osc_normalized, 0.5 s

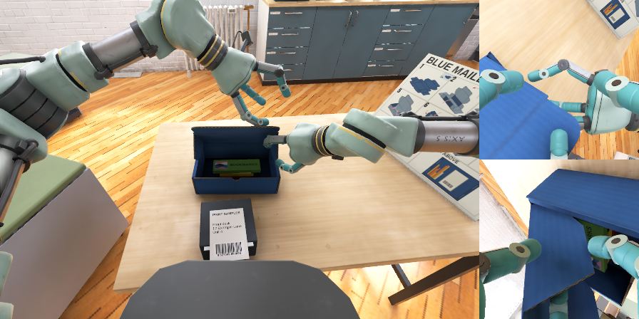R 529 -101 911, 62 42 -66, -72 64 -27, 44, tips 0 -27 147, 30 21 148, -23 13 147. L 544 -68 1031, 6 -72 -69, -6 -69 72, 70, tips 0 43 147, 38 -22 146, -37 -22 147. Base. Head 0 44. Camera 108 -1 1283, 71 0 -70, 0 -100 0

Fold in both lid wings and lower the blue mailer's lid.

[-0.207, -0.285, 0.050, 0.284, 0.317, 0.091, -0.30, 0.000, -0.178, 0.000, 0.112, 0.035, -0.005, -0.153, 0.090, 0.000, -0.001, 0.003, 0.001, 0.000, 0.000, 0.000, 0.00, 0.000, 0.000, 0.000, 0.000, 0.000, 0.000, 0.000, 0.000, 0.000, 0.000, 0.000, 0.000, 0.000, 0.000]
